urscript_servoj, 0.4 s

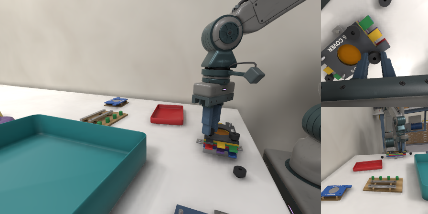R joints -9 2 12 122 0 57 -125, 397 126 69, -1 0 -100, 56 83 -1, 23. Torso joints 374. Base. Camera 416 521 231, 28 -92 -28, -96 -29 2
servoj([-0.1499, 0.0265, 0.2134, 2.1277, -0.0079, 0.9945, -2.1835])
rq_move(203)
set_torso([0.374])
set_base([0.000, 0.000, 0.0000])

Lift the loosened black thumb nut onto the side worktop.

servoj([-0.1375, 0.0235, 0.2233, 2.1258, -0.0027, 0.9961, -2.8173])
rq_move(216)
set_base([0.000, 0.000, 0.0003])
